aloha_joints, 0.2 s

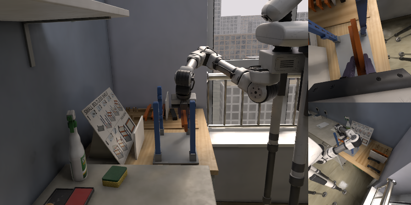R joints 47 113 -86 125 -75 104 165, 606 28 164, 2 -42 -91, -100 -4 0, 24. Torso joints 673. Base. Camera 596 1189 579, 12 -95 -28, -99 -11 -5
[0.824, 1.969, -1.499, 2.189, -1.317, 1.822, 2.874, 0.22, 0.673, 0.000, 0.000, 0.000]

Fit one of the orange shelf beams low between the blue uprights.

[0.833, 1.973, -1.491, 2.207, -1.316, 1.819, 2.886, 0.13, 0.673, 0.000, 0.000, 0.000]
